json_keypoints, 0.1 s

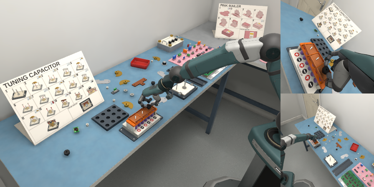R 539 -359 85, 0 0 -100, 79 -62 0, 3, tips 6 35 107, 28 61 108, 7 44 77. Base. Camera 858 413 797, -26 -75 -60, -95 31 3
{"arm": {"points": [539.0, -358.7, 205.0, 530.0, -351.9, 85.0, 547.9, -365.9, 85.0], "thumb": [5.7, 34.7, 106.5], "index": [28.4, 60.5, 108.0], "middle": [6.5, 44.4, 76.9]}, "base": [0.0, 0.0, 0.000]}

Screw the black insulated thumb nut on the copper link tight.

{"arm": {"points": [539.2, -359.0, 203.8, 531.2, -353.1, 83.8, 546.9, -365.5, 83.8], "thumb": [15.7, 40.6, 102.5], "index": [23.1, 53.4, 103.5], "middle": [6.5, 44.4, 77.1]}}
